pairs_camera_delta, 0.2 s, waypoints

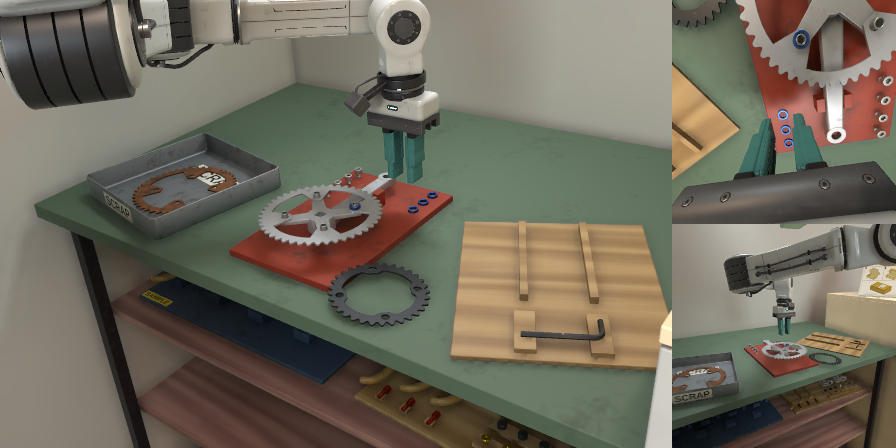R 104 -80 1140, 8 88 48, -78 -24 58, 24. Base. Camera 575, -9 -87 -48

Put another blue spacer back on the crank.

position x=+13 y=+23 z=+20 rotation rx=+0.3 ry=+0.1 rz=-0.3 | base forward=+0 left=+0 turn_left=+0.0
